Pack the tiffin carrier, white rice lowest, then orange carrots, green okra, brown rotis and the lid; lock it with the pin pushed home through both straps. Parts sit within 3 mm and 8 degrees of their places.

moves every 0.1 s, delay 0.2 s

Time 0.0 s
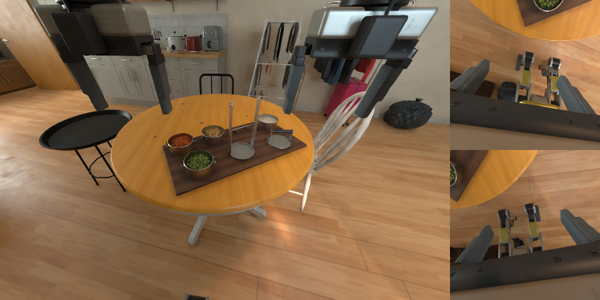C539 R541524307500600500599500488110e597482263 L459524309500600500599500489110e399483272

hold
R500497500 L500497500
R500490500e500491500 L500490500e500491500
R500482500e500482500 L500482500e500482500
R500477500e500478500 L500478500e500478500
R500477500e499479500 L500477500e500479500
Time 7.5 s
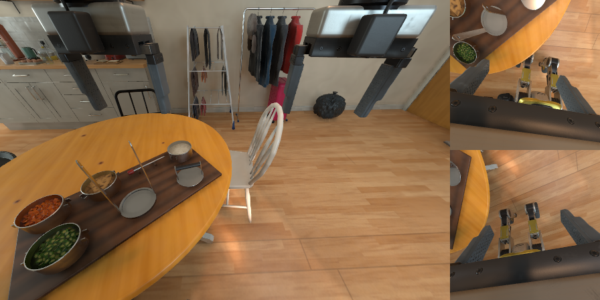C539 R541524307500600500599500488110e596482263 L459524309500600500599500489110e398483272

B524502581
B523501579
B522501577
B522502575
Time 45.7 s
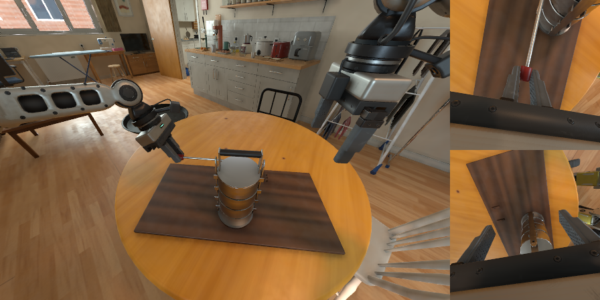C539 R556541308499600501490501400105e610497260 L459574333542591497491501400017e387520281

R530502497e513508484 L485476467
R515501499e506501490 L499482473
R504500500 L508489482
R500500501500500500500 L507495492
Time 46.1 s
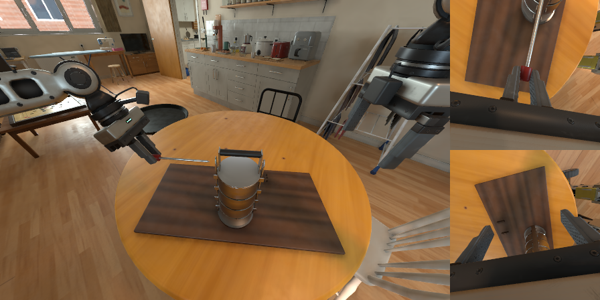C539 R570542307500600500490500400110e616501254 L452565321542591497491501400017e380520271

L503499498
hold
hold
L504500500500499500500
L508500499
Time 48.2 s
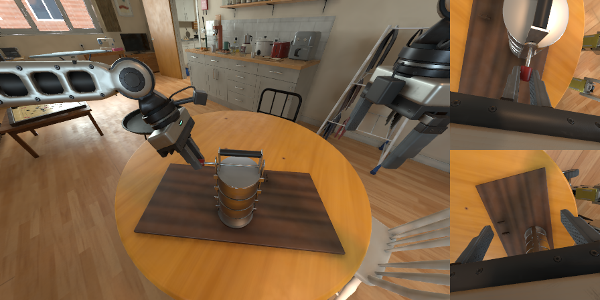C539 R570542307500600500491500400110e616500253 L485563315542591496491500400017e396511288

L510499499
L510499499
L506500499
L502500500
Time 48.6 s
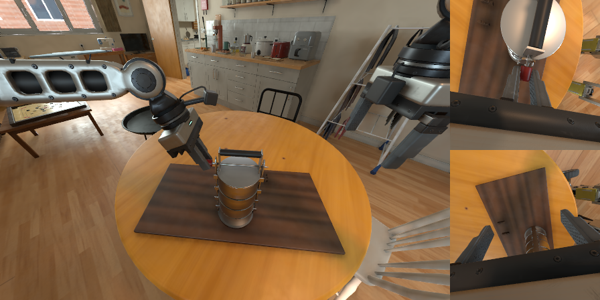C539 R570542307500600500491500400110e616500253 L489563314542591497491500400017e399510291

hold
hold
L500500500500500500523
hold
hold
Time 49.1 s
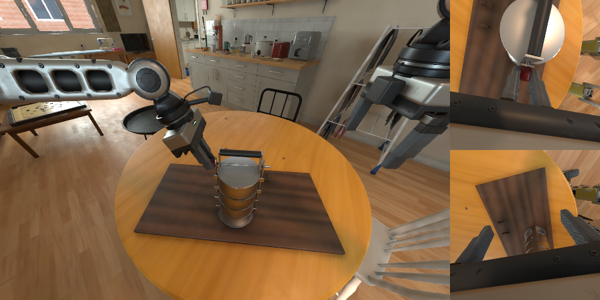C539 R570542307500600500491500400110e616500253 L490563314542591496491500400017e400510291

hold
L494498500
L484493501
L472486503500500500525
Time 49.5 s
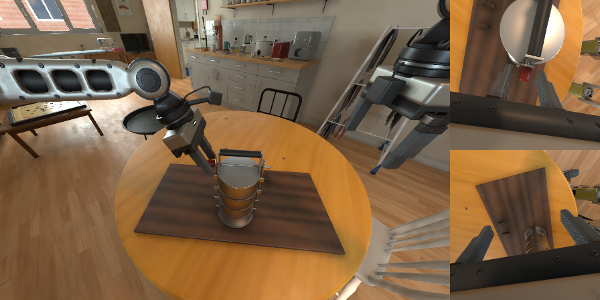C539 R570542307500600500490500400110e616500253 L490563314542591497491500400040e400510291

L462479504e475500476
L457475504500500500540e475499473
L457474504500500500530e478501474
L462476504499500500526
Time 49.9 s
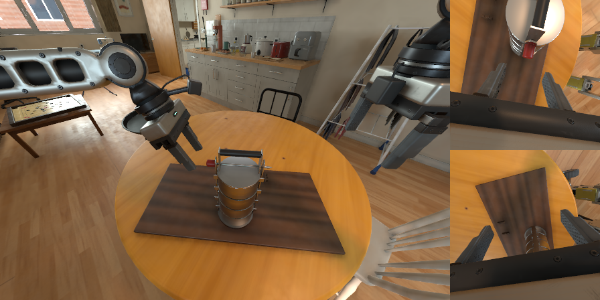C539 R570542307500600500490500400110e616500253 L476555316542591497491500400079e389510281

L471481503
L482488502
hold
L498499500
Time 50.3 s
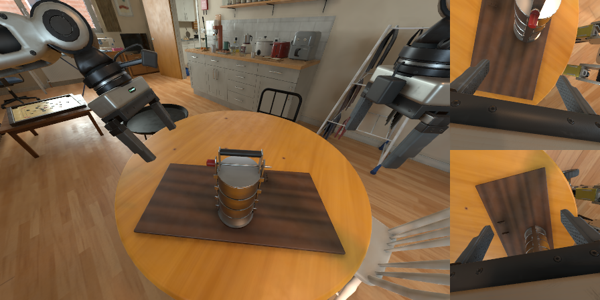C539 R570541307500600500490500400110e616500253 L462546317543590496492500400110e384511275

hold
hold
hold
hold
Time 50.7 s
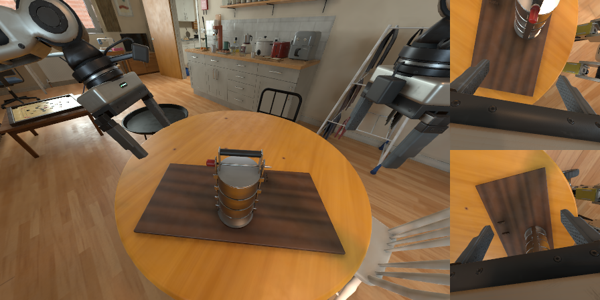C539 R570541307500600500490500400110e616500253 L460545317542591496491500400110e383511274

hold
hold
hold
hold
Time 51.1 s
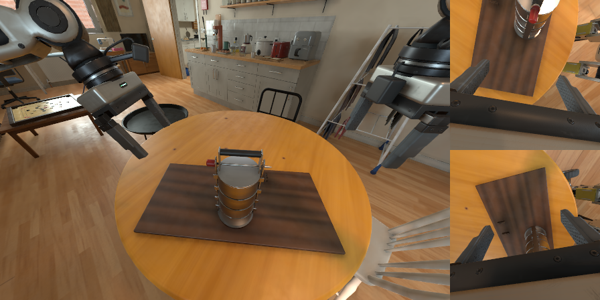C539 R570541307500600500491500400110e616500253 L460545317542591496491500400110e383511274

hold
hold
hold
hold
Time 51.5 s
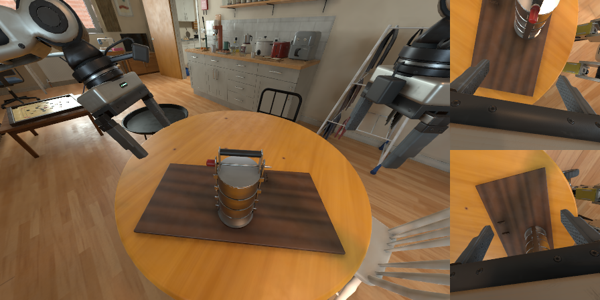C539 R570541307500600500491500400110e616500253 L460545317542591496491500400110e383511274

done
